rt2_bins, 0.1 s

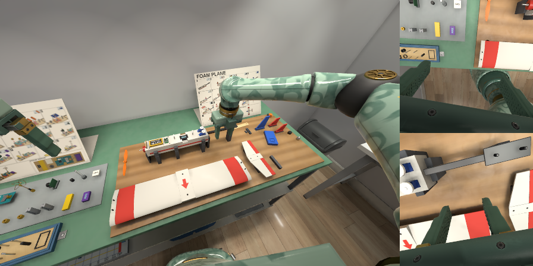R 527 -167 145, 1 0 -100, 17 -98 0, 50. L 365 342 330, 0 -1 -100, 0 -100 1, 110. Base. Head -8 46. Camera 150 -11 565, 69 -10 -72, -14 -99 0

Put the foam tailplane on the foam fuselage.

0 120 111 120 128 127 128 138 128 128 128 128 128 128 0 128 128 128 128 128
